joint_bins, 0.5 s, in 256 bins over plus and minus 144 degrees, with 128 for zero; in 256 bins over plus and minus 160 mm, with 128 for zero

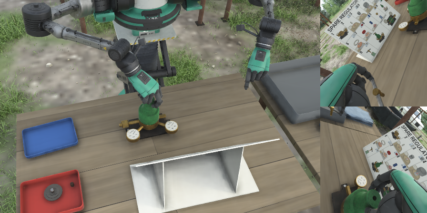R joints 117 55 -103 108 94 -53 12, 527 -124 162, -1 0 -100, 74 67 -1, 32, tips 13 22 124, 24 69 125, 6 70 125, -10 41 57, -22 41 52. L joints 75 78 -58 110 92 -63 -5, 505 288 141, -1 0 -100, -82 58 1, 43, tips 15 -8 125, 15 -85 125, 6 -45 63, -10 -43 56, -22 -42 51. Torso joints 226. Base. Camera 1217 -322 982, -61 21 -76, 29 96 4

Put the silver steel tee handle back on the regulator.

133 117 123 132 109 106 190 47 129 128 128 128 128 128 128 128 128 128 129 127 128 129 127 128 128 128 128 128 128 128 73 128 128 128 128 128 128 128 128 128 128 128 128 128 128 128 129 128 128 128
